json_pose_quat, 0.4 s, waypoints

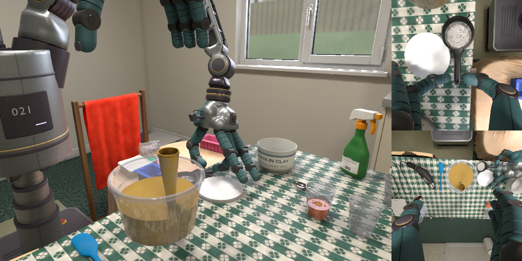R 751 63 1208, 0 0 -100, 0 100 0, 202, tips 0 -119 232, 37 116 235, 0 116 235, -37 116 235. L 643 374 781, 6 -28 -96, -100 3 -7, 31, tips 0 31 208, 37 -162 209, 0 -28 210, -37 -162 209. Camera 1170 -269 1195, -64 70 -31, 74 67 -2
{"right": {"position": [0.751, 0.063, 1.208], "rotation": [0.000, 0.000, -1.000, 0.001], "gripper": 0.202, "thumb": [0.000, -0.119, 0.232], "index": [0.037, 0.116, 0.235], "middle": [0.000, 0.116, 0.235], "ring": [-0.037, 0.116, 0.235]}, "left": {"position": [0.643, 0.374, 0.781], "rotation": [0.075, 0.686, -0.713, 0.122], "gripper": 0.031, "thumb": [0.000, 0.031, 0.208], "index": [0.037, -0.162, 0.209], "middle": [0.000, -0.028, 0.210], "ring": [-0.037, -0.162, 0.209]}}

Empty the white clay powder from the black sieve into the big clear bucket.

{"left": {"position": [0.643, 0.375, 0.769], "rotation": [0.071, 0.688, -0.712, 0.119], "thumb": [0.000, 0.030, 0.207], "index": [0.037, -0.165, 0.206], "ring": [-0.037, -0.165, 0.206]}}
